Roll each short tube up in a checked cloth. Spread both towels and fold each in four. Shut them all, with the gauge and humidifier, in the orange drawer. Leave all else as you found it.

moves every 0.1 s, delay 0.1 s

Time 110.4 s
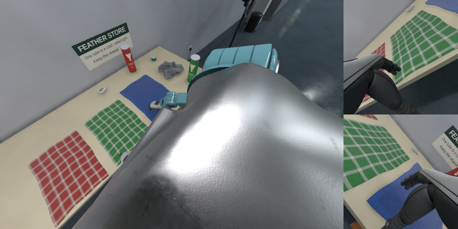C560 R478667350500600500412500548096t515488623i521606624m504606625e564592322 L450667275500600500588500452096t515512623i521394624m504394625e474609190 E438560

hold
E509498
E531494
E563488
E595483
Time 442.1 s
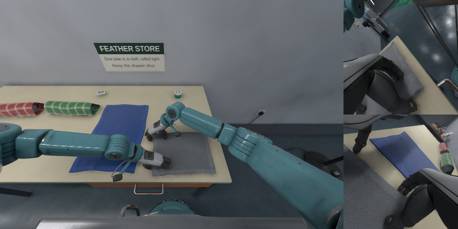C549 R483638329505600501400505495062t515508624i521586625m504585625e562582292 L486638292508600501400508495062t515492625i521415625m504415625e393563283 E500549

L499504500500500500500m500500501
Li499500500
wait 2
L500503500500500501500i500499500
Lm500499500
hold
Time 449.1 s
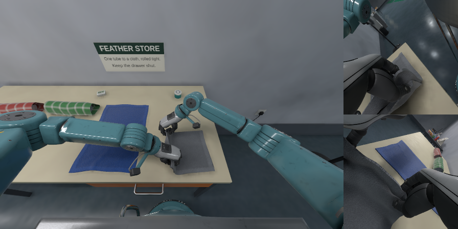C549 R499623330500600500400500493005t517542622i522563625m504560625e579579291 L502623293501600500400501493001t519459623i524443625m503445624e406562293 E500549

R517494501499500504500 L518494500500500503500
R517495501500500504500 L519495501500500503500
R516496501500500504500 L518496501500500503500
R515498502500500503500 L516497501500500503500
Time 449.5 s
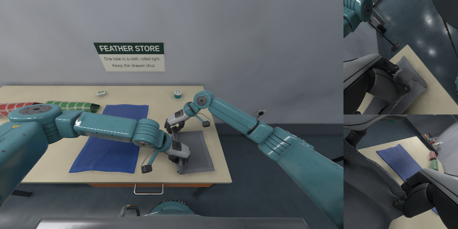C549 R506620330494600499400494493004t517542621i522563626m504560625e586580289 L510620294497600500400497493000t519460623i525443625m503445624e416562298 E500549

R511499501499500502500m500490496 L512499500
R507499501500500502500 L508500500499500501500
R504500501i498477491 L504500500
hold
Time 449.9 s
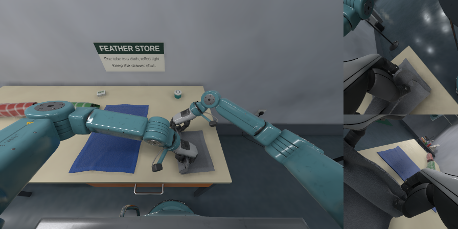C549 R511620330490600499401490493004t517542621i522563626m504560625e590580287 L515619294493600499400493493000t519460623i525443625m503445624e422561300 E500549

hold
Rt502523489
hold
R503500500499500501500 L503501500500500501500e505497503
R507501501499499502500 L508502500500500502500e512497504
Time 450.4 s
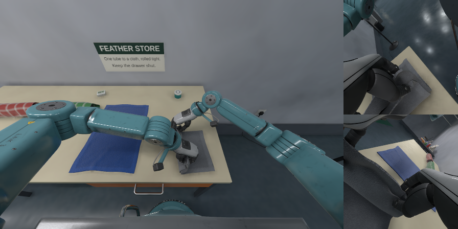C549 R511620331490599499401490493004t518542622i523563626m504560625e590580287 L515619294493600499400493493000t519460623i525443625m503445624e423561300 E500549

R513503502500499504500 L514503501500499503500
R516503502500500506500i497477490 L518504501500499504500
R518505501500500506500m501490495 L519505501500499505500
R517505502500499506500i498476490 L519505501500500505500
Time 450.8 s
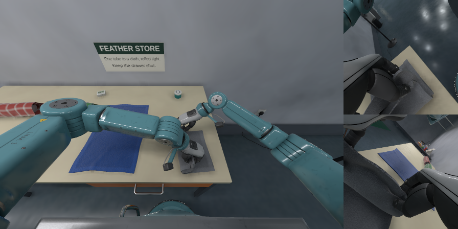C549 R517621331483599498402483493004t517542622i521563626m504560625e594581284 L521621295488599499401488492000t519460623i525443625m503445624e430561302 E500549

R516506502499499506500 L518506501500500504500
R515506502499499506500 L516507501500499504500
R515507502500500505500 L515508500500499504500
R514509501500500505500 L515509500499500504500
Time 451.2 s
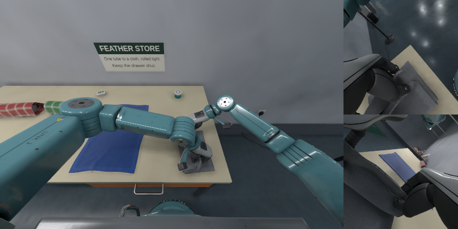C549 R523623332475597497404475491004t516543622i519563626m504560625e597583280 L528623295482598499402482491000t519460623i525444625m503445624e441561303 E500549

R513510501500500505500 L514510500499500504500
R512510501500500504500 L512510501500500503500
R510510501499501504500 L511510501500500503500t501471486
R508509501499501504500 L510509500500500503500
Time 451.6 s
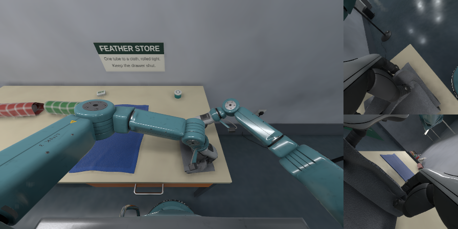C549 R528627332469595497405469491004t516543621i519564626m504560625e599585277 L533627296476597498403476491000t519460623i525444625m503445624e449562302 E500549

R507508501 L508508500e511509495
R506507501 L506507500e506512494
R504506501 L505506500i495521491e504512495
R503505500 L503505499e503511495
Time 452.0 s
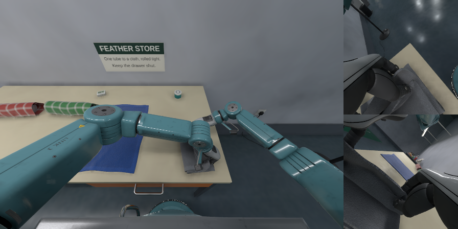C549 R531631332466594497406466492004t516543621i519564626m504560625e599586276 L537631296474597498404474491000t519460624i524443625m503445624e454566300 E500549

R502504500 L502504500i497522490e501510495
L501503500m502509496e501509496
R500501500 Lt503470486e500507497
hold
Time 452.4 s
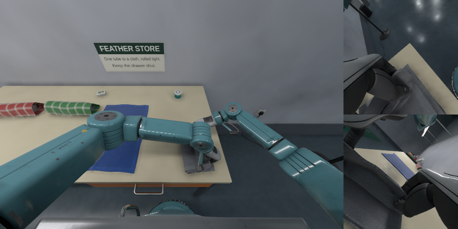C549 R532632332466594497406466492004t516543621i519564626m504560625e599586275 L538632296474597498404474491000t516460624i519443626m504446624e455570298 E500549

Lt503470485i501523489
L500501500
hold
R500501501t502519492i501478492m500491496 Lt502474487i501520491m500508496
Rt500507498i501486496m500495498 L501501500t500485494i501513495m500504498e501505498
R501500501t499492502i501497498m500501499 L501501500499500500500t499503499i502499499m500495500e501508496
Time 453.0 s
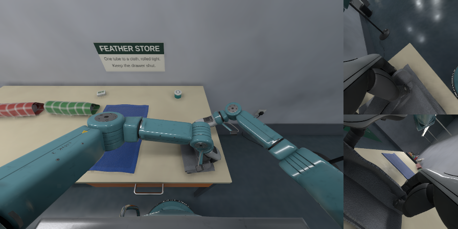C549 R532632332466594497406466492004t517543622i520564626m504560625e599586275 L538632296474597498404474491000t516460624i517443625m504446625e455570298 E500549

Rt498490503i501497499m500501500 L501501500t499506501i503497500m500494501e501508496
R502500501t498486502i501501499m500505500 L501500500t497508501i502496500m500494501e501505497
R502501500t498491501i501500500m500502500 L501500500t498509501i502495500m500494501
R502500500501500499500t498489500i500505500m500505500 L502500501500500499500t499509500i501495500m500495500
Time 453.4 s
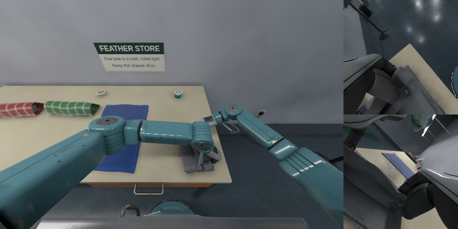C549 R532632333466594497406466492018t516530625i521563625m504563625e599586276 L538632296474597497404474492012t515467625i521439626m504439626e455573296 E500549

R501500500501500498500t499498500i500502500m500501500 L502500501500500498500t500505500i500496500
R501500500500499497500t500497500i499505500m500505500 L502499500500500498500i499497500m500497500
R502499500500499496500t501502500i500502500m500502500 L501499500500500497500t500501500i499497500m500497500
R502499500500500496500t501497500i500505500m500506500 L502499500501500497500t500503500i500495500m500495500
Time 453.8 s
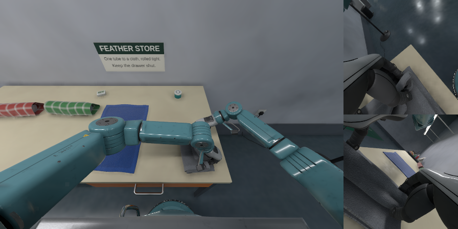C549 R533632333469595497405469491028t515524625i521568625m504567625e599586276 L539632296477597497403477492024t515473625i521434625m504434626e455574296 E500549

R502499500501500496500t500499500i500502500m500503500 L502500501501500497500
R502500500501500495500t500495500i500505500m500505500e504494503 L503500500500500496500t500504500i500496500m500496500
R502500501501500494500t500498500i500502500m500502500 L503500500500500496500t500504500i500497500m500497500
R503500500500500494500t500495500i500504500m500504500 L503500500500500496500t501504500i500496500m500496500
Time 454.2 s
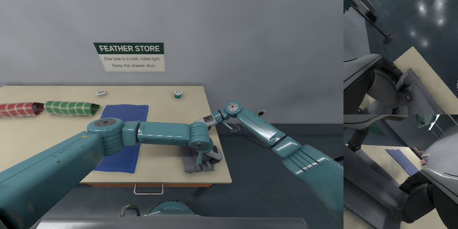C549 R534632333476597498403476491035t515522625i521572625m504572625e601584276 L540632296482598498402482491032t515477625i521429625m504429625e453575296 E500549

R504500500500500494500t500498500 L503500500500500495500t501504500m500496500
R504500500500500494500t500495500i500504500m500504500 L504500500501500495500t500504500i500497500m500496500
R505500501501500494500t500499500i500501500m500501500 L505500501501500495500t500502500m500498500
R506500501501500494500t500495500i500504500m500504500 L506500501500500496500t500504500i500496500m500497500
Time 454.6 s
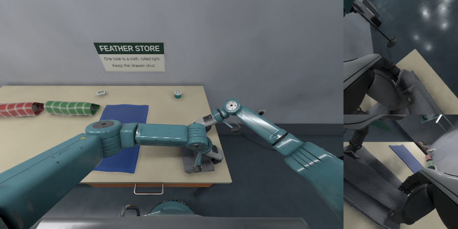C549 R536632333485599499402485491043t515518625i521576626m504576625e601582278 L542632296489599499401489491041t515481625i521425626m504424626e452576295 E500549

R507500500500500494500t501500500i499500500m500501500 L507500501500500496500t500500499i500499500m500499500
R507500500500500494500t500496500i500504500m500504500 L508501500501500495500t500505500i500496500m500496500
R508500501501500494500m500502500 L509501501501500495500t500504500
R509501501501500495500i500502500 L509500501500500497500
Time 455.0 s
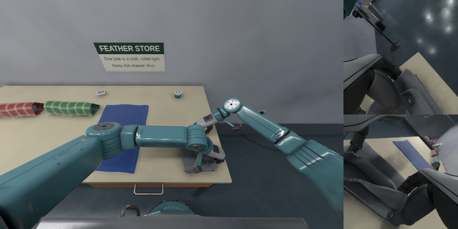C549 R539632333494600499401494491049t515515625i521579626m504579625e602580279 L545632297495600499400495491048t515484624i521422626m504421626e452578294 E500549

R510501501 L510500501500500498500
R512500501500500499500 L511501501
R512500501500500499500 L512500501500500499500
R512501501500500499500 L513500501
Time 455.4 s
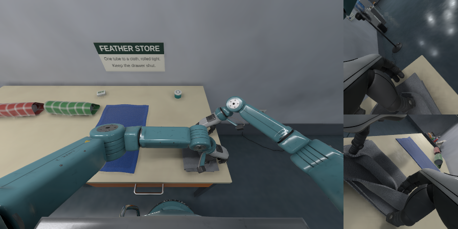C549 R544632333497600500400497491052t515513625i521581626m504580625e604579278 L550632297498600499400498491051t515487624i521420626m504420626e454579293 E500549

R512501501500500498500 L512501501500500499500
R511500501 L510500500
R509499501 L509499500500500499500
R508497501 L508496501
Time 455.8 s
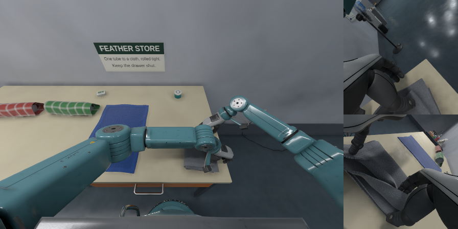C549 R549632334499600500400499491052t515513625i521581626m504580625e606578277 L555632297499600499400499491051t515487624i521420626m504420626e459578292 E500549

R507493500 L507493501
R506488500 L506488501
R505485501 L505485500
R503488501 L503487500
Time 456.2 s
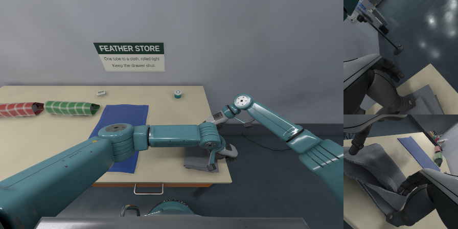C549 R552628334499600500400499491052t515513625i521580626m504580625e608577277 L558629298499600499400499491051t515487624i521420626m504420626e462577292 E500549

R501494500
hold
hold
hold
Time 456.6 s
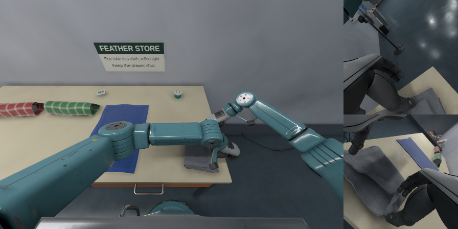C549 R552626334499600500400499491052t515513625i521580626m504580625e609575277 L558626298500600499400499491051t515487624i521420626m504420626e462576293 E500549

R498499499500501498500 L495500502501501500500t500499500i500501500m500501500
R495498498500501496500 L488500503t500497500i500502500m500503500
R492497497500502495500 L481500505500501500500t500494500i500503500m500502500
R489497496500502494500 L478500505500502499500t500498500m500502500
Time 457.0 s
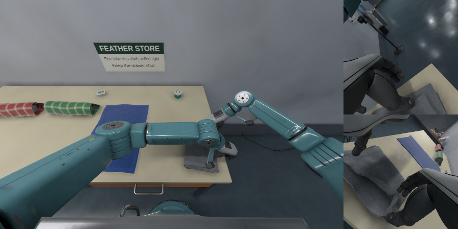C549 R551625334503600500400503492052t515513625i521580626m504580625e608575277 L555626299500600500400500492048t515485624i521421626m504421626e460576294 E500549

R489498496500503493500 L477500505t500495499i500504499m500503499
R489498496500503493500 L478500504500502500500t501489498i500508499m500505499
R488499496501502494500 L478500503t500498500i500501500m500501500e479497505
R488500495501502495500 L478500503500502500500t500503501m500500501
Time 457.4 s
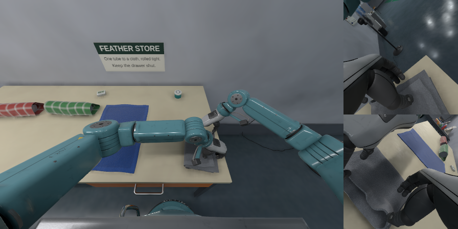C549 R547624332513599500401513496052t515513625i521580626m504580625e607574279 L545626300500600500400500495035t516476623i521428625m504425625e450576295 E500549

R488501495500502495500e495498506 L477502503500502500500
R488502495500501495500 L477504502500502500500
R487503496500501495500 L479505502500502500500
R489504496500501495500 L482505502500502500500
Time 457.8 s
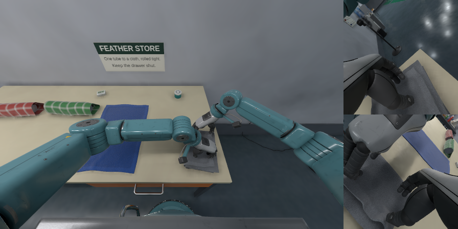C549 R542625330520598500402520498052t515513625i521580626m504580625e605574281 L536627302501600501400501498041t515481625i521425625m504424626e441576296 E500549

R492504497500501496500 L487506501500502501500
R495505498500501497500 L492506500500502501500
R497506500500501498500 L496506500
R499507500 L498507500
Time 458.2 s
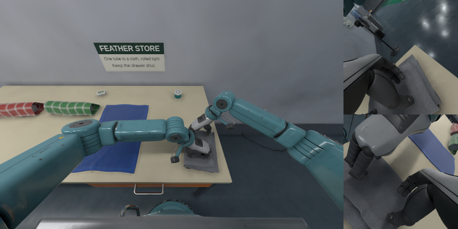C549 R539627329526597500403526500052t515513625i521580626m504580625e602575283 L531629302500600501400500501041t515481625i521425625m504425626e436576296 E500549

R499508500 L499507500
R500508500 L500506500
R500506500 L500505500
R500504500 L500504500
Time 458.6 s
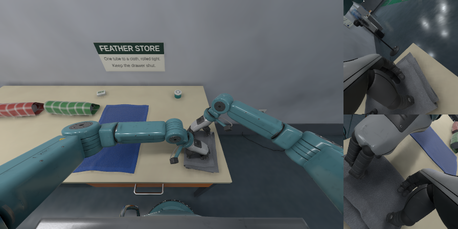C549 R539630329526596500404526500052t515513625i521580626m504580625e601576283 L530632302500600501400500501041t515481625i521425625m504425626e435577295 E500549

hold
R500501500
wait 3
L500501500
L500502500
